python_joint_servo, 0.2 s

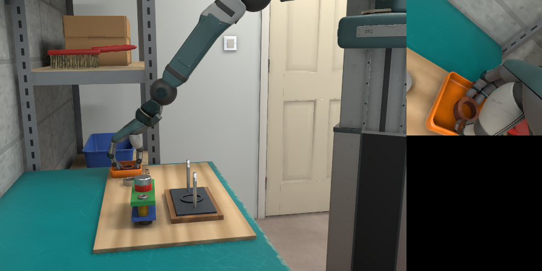R joints 65 90 52 2 0, 366 -623 31, -1 2 -100, 42 -91 -2, 36, tips 16 20 124, 24 72 125, 6 71 125. Torso joints 855. Base. Camera 1235 104 350, -86 -47 -21, -48 88 -1
arm.servo_j([1.136, 1.576, 0.911, 0.031, 0.001])
arm.gripper.move(0.036)
arm.move_thumb(0.016, 0.020, 0.124)
arm.move_index(0.024, 0.072, 0.125)
arm.move_middle(0.006, 0.071, 0.125)
torso.move(0.855)
base.move(0.000, 0.000, 0.000)

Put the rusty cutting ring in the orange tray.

arm.servo_j([1.136, 1.574, 0.912, 0.032, 0.000])
arm.gripper.move(0.042)
arm.move_thumb(0.016, 0.016, 0.124)
arm.move_middle(0.006, 0.075, 0.126)
